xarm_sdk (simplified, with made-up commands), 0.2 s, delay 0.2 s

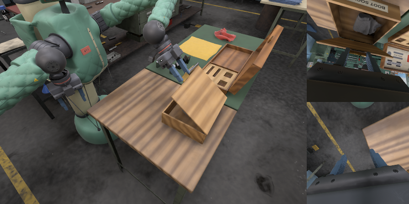R 409 -444 131, 0 0 -100, 46 89 0, 70. L 814 -200 214, 70 -16 -70, 22 97 0, 50. Base. Camera 905 -749 635, -26 63 -73, 93 37 -1
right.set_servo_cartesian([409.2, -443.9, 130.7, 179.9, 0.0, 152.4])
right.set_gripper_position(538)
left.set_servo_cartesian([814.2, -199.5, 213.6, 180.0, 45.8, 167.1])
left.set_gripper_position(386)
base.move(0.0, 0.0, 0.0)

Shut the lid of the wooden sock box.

right.set_servo_cartesian([409.1, -443.8, 130.9, 179.8, 0.0, 152.4])
left.set_servo_cartesian([781.2, -192.6, 141.5, 179.7, 46.6, 166.9])
left.set_gripper_position(329)
base.move(0.1, 0.0, 0.0)
